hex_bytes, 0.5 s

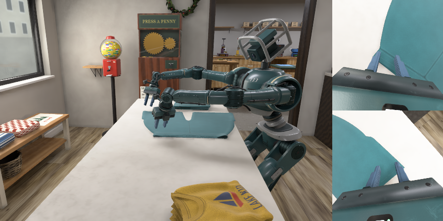R -122 429 1678, -26 87 -42, -85 0 52, 40. L -29 439 1258, -20 88 43, 91 0 41, 39. Base. Camera 1296, 0 27 96, 100 0 0

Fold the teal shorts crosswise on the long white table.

7BF8B29447E18A0847A237D37798E87F6800800A55800800800
